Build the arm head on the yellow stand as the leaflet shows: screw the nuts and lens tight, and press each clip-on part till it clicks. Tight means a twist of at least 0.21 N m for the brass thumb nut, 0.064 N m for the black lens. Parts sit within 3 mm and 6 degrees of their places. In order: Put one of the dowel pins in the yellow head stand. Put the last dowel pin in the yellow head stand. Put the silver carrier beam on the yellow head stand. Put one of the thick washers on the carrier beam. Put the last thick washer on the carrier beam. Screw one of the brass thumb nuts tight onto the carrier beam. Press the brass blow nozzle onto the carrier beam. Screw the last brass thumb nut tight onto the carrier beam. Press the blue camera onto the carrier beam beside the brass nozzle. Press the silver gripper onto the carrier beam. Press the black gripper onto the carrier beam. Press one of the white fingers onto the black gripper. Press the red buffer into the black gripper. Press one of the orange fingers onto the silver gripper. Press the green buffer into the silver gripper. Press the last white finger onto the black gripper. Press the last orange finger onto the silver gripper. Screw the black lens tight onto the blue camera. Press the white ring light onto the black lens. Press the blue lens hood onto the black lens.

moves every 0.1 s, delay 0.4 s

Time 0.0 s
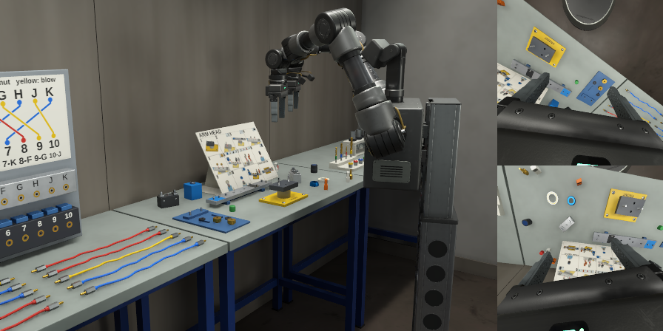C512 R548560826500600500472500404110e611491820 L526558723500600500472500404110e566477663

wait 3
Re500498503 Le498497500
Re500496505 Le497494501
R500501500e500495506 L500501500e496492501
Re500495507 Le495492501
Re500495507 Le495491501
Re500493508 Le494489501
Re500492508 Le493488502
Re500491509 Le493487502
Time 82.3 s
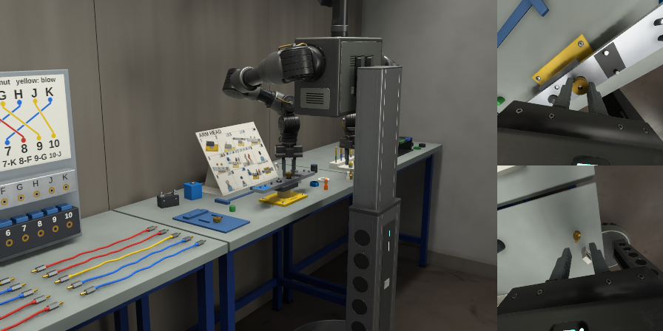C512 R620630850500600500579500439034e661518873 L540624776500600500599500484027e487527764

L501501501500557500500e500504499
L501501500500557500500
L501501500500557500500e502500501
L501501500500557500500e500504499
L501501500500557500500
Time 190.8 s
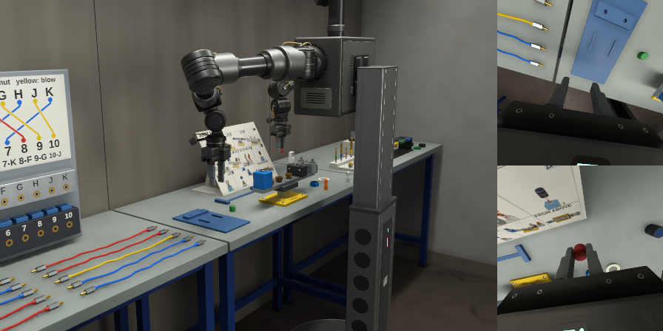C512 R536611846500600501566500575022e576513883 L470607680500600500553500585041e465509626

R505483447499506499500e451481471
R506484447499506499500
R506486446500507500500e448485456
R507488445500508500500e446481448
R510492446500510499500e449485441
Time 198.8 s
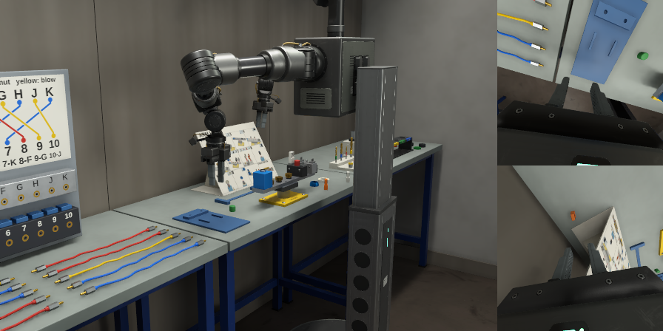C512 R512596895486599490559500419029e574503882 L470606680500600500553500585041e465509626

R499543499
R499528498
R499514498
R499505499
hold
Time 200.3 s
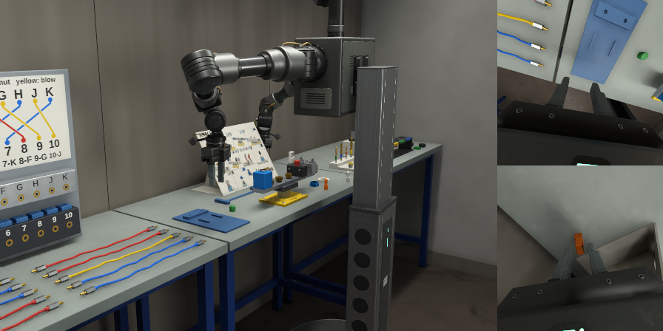C512 R511640897486599490557500418029e562534872 L470606680500600500553500585041e465509626

R500500500500500500471
hold
hold
hold
hold
hold
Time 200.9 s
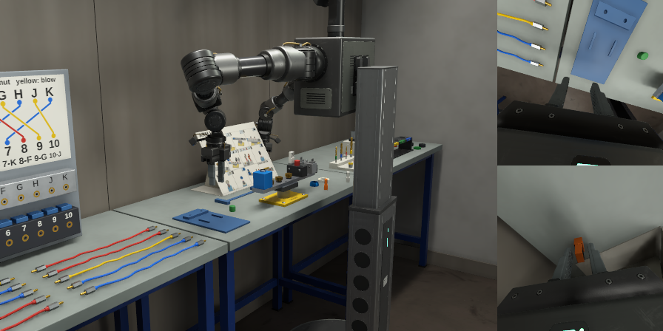C512 R511642897486599490557500418029e561535871 L470606680499600500553500585041e465509626

hold
R500500500
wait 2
R500493500
R501483500500499500500
R503468499
R506457497500498500500e519459520
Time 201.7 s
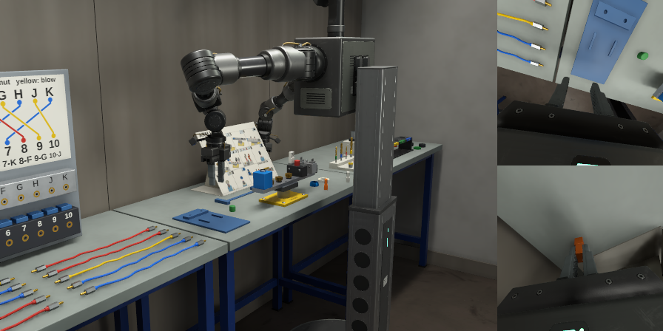C512 R511642897486599490557500418010e561535871 L470606680500600500553500585041e465509626

R512449495500495500500
R517450491499492499500
R522453485499490499500
R524456479500487499500
R524461470500485499500
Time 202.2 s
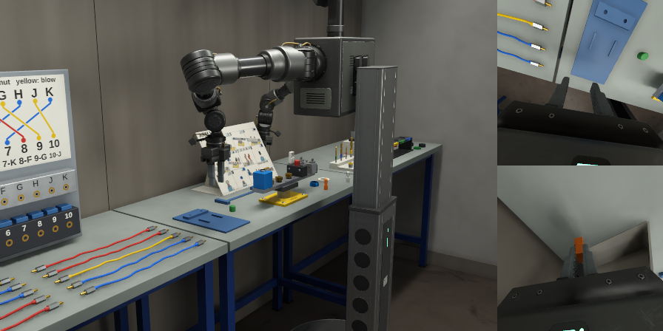C512 R513627897486599491559501420010e570519880 L470606680500600500553500585041e465509626

R522467462500484499500
R518472455500484499500e516478503
R513477451500484499500e506480500
R507482448499486499500e497485498
R503486447499487499500e489489496
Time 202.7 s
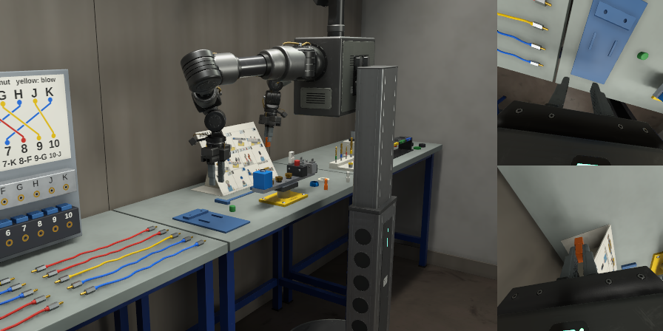C512 R524604886489599489575501434010e585502886 L470606680500600500553500585041e465509626

R500490445499487499500
R498492446499488499500
R496494445499489500500
R494495445499489500500
R492496444499490500500e461495483
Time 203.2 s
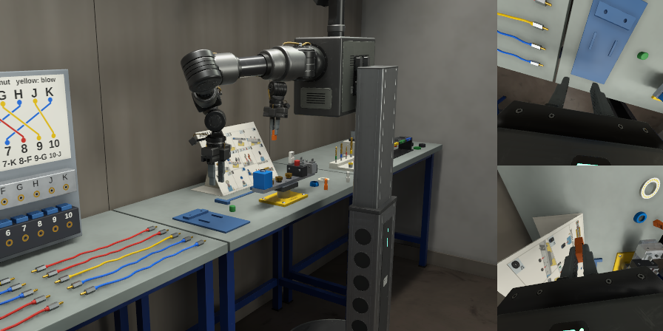C512 R529594859493599487590500456010e583495885 L470607680500600500553500585041e465509626

R490496445499491500500
R489495446499491500500
R489495447499491500500
R488496447499491500500
R487496447499492500500e457497465
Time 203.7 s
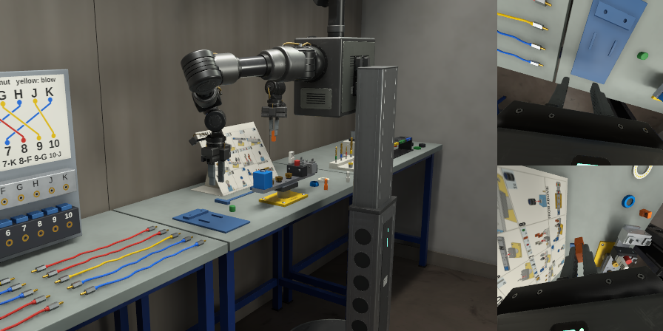C512 R525591828496599484597500476010e565493877 L470606680499600500553500585041e465509626

R487496449500493500500e459496462
R487496453500494500500e465497464
R491497463499495500500
R494497477499497501500
R498499490499498501500
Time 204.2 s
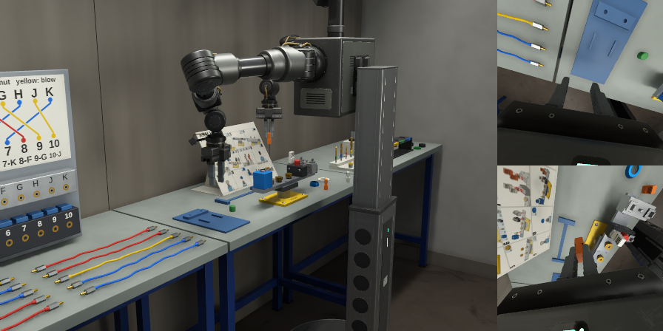C512 R519589803499599483599499490010e542492860 L470606680499600500553500585041e465509626

R500500499
hold
hold
B500500499
B500500493
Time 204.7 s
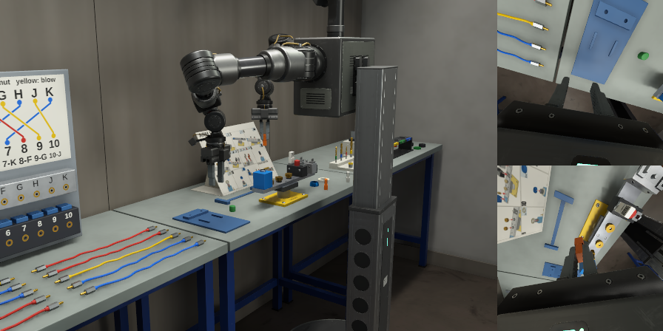C512 R515587788500598483600500497010e535492852 L470607680500600500553500585041e465509626

B500500482
B500500469
L500499503 B500500456
R501500503 B500500446
B500500437
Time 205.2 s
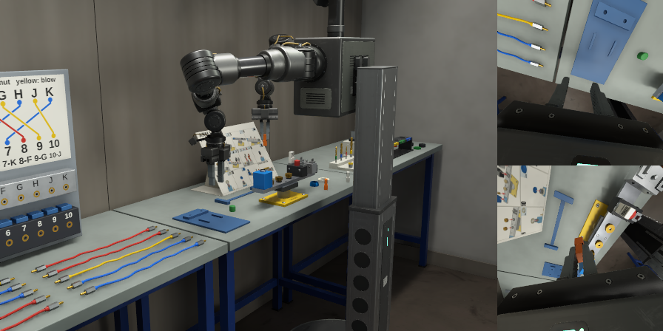C512 R516587789499598483600500495010e538492853 L469607681500600500554500584041e462509629

R501500500500501500500 B500500430
L501500500 B500500426
B500500426
R501499501 B500500426
B499500428
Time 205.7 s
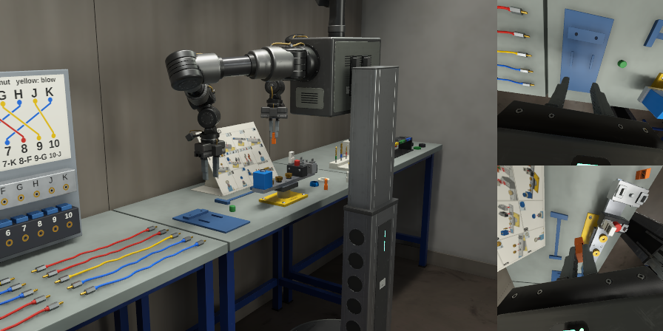C512 R529588803496598483597500476010e566492862 L462607706500600500570500572041e444509659

B499500434
B500500440
B500500450
R499500499 B500500462
B500500474
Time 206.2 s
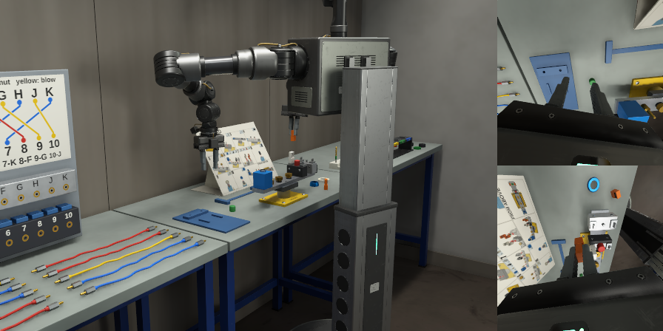C512 R552587817491598485586500449010e603492863 L461607742500600500587500550041e430509701

L499500498 B500500486
R499500499500499500500
hold
hold
R500500500
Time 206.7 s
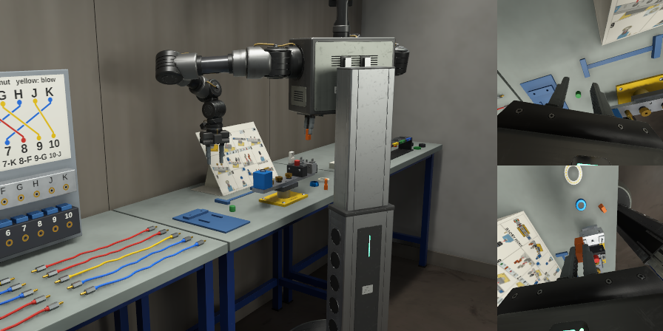C512 R566587822489598486578500437010e620492860 L464606762500600500593500536041e427509722

hold
hold
hold
R500500499 L500500499
R497503496 L503504495
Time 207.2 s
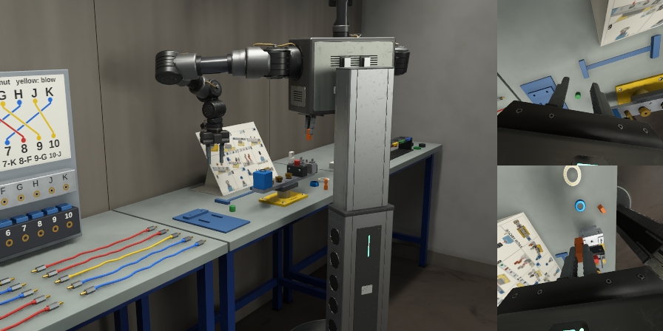C512 R565588822489598486578500437010e620492860 L464607762500600500593500536041e427509722

R494507491 L506509490
R488513483 L511516482
R483519476500499500500 L515524473
R481523474 L518528467
R482525476 L520530465
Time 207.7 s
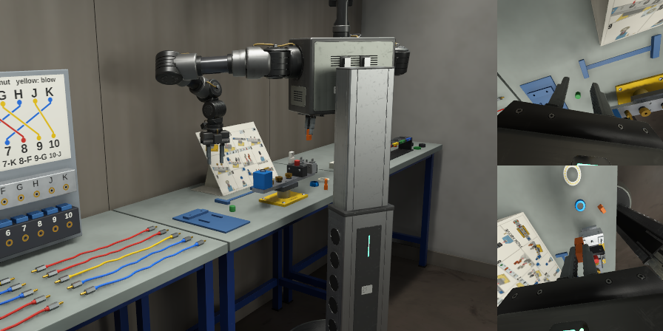C512 R565588821489598486578500437010e617493860 L465608760500600500593500536041e428510721

R489521485 L520530465
R496515494 L520530466e505523481
R500507499 L519530469e506523480
R501502500 L517529473
L511524481
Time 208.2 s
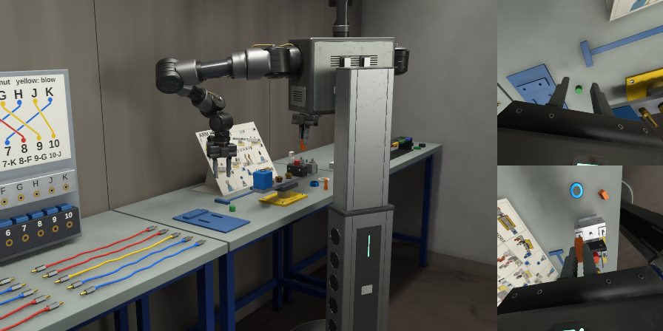C512 R556600809490598486579500438010e603504856 L473621745500600500593500536041e429520717

L505517491
L502508498
L501502500
hold
hold
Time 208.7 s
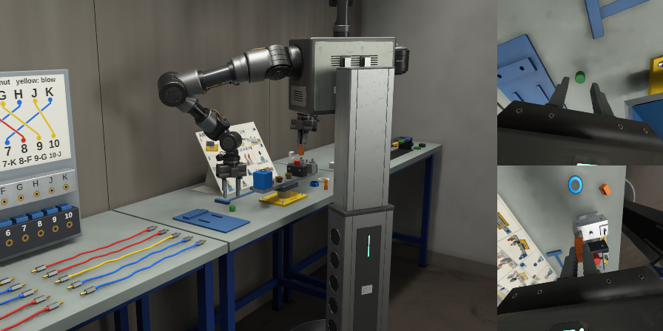C512 R556602808489598486578500438010e603506855 L481636731499600500593501536041e431529711

R501503500500499500500 L500500500
R500506500
R500506501
R500504501
R501503500
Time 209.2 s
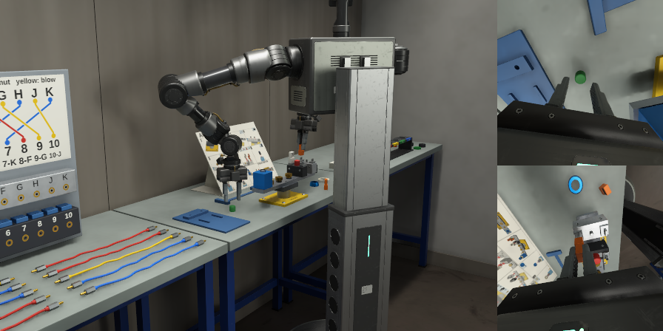C512 R556602808489598486579500438010e603506855 L481637731500600500593500536041e431529711

R501503499
hold
R500501500
hold
hold
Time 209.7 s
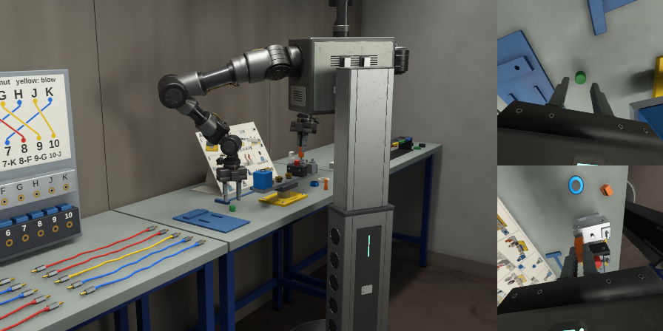C512 R556605809489598486579500439010e603508855 L481637731500600500593500536041e431529711

R501505500
R501510500
R500512500
R501511500e497506498
R501511500
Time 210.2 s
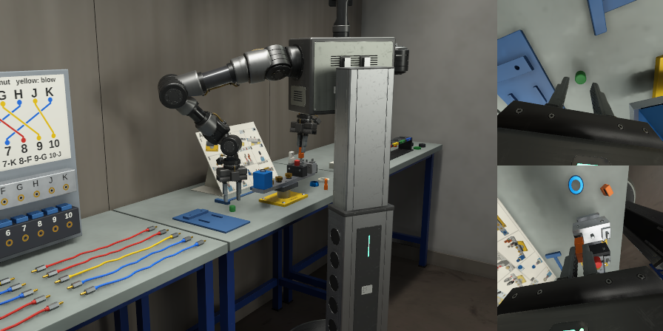C512 R555606809489598486579500439010e603509855 L481637731500600500593500536041e431529711

R501510500
R501505500
R501500500 L500500502
R501499500 L500504501
L501510501
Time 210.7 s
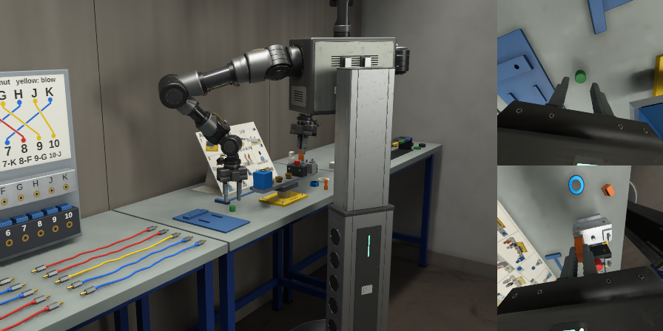C512 R555608808489598487579501439010e602510855 L482637731500600501593500536041e431530711

L501517500
L501520500
L500517500
L500511500
hold
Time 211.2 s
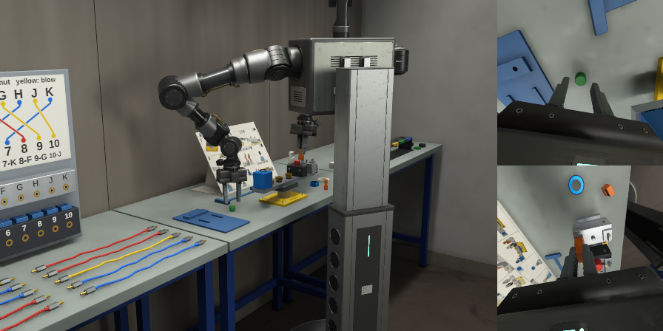C512 R555608808489598487579500439010e602510855 L481640731500600500593500536041e432532712

L501501500
hold
L501500500500500500460
hold
L500500500
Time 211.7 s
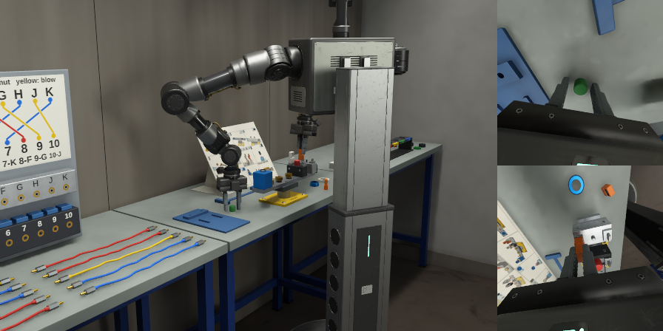C512 R555608808489598487579500439010e602510855 L481647731500600500593500536041e432536714

hold
hold
hold
hold
hold
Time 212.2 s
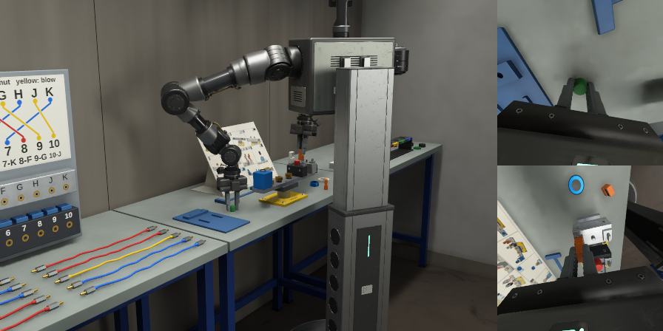C512 R555608808489598486579500439010e602510855 L481647731500600500593500536023e432536714

R501499500500500500513
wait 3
R500496500 L501496501
R500488500 L501489502
R503480501500499500500 L501480509500499500500
R508473504500498500500 L502472522500496500500
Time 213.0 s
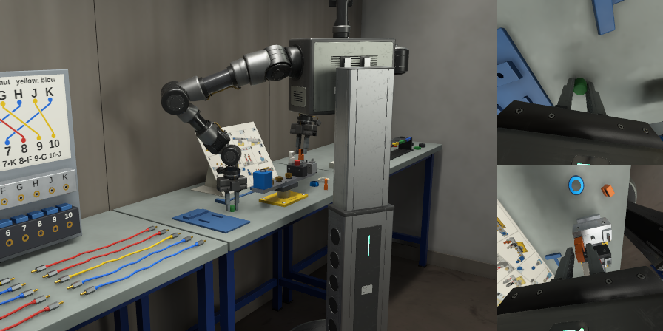C512 R556607808489598487579500439023e602510855 L481647731500600500593500536023e432536714

R519478511501496499500 L503468534500494500500e496489533
R533493520503492499500 L505468543499493500500
R544509525504489499505 L507471547499493500500
R547518527504489499500e537506512 L508473548499492501500
R548522526504489498500 L511474548499491501500
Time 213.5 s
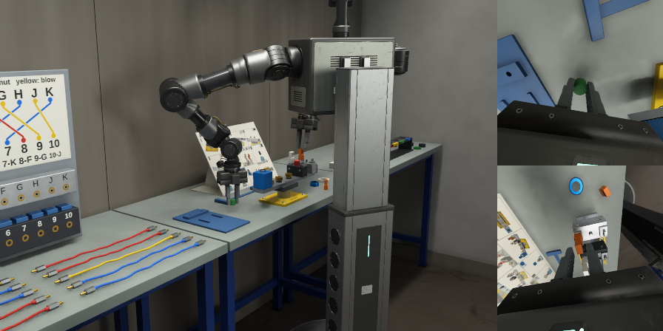C512 R558598809489599487580501440023e606501857 L482637738500600501592499539023e431531719

R546523524504489498500 L514475546499491501500
R546525524504489498500 L518474545499491500500
R546526525503489498500e542515505 L521474544500491500500
R546526526503489498500e547519503 L524474543500490501500
R545527525504489498500e550526500 L528474541500490501500
